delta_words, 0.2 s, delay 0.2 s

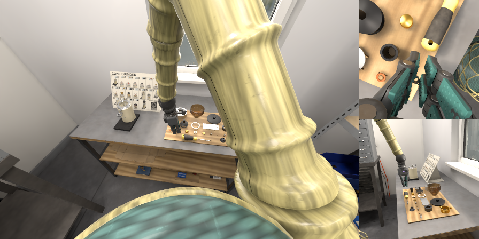R -20 582 496, 19 98 2, 4 1 -100, 11. Camera 666, 0 70 71, 100 0 0

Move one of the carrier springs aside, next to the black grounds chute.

R left 1 down 41 away 1 tipaway 0 close 2
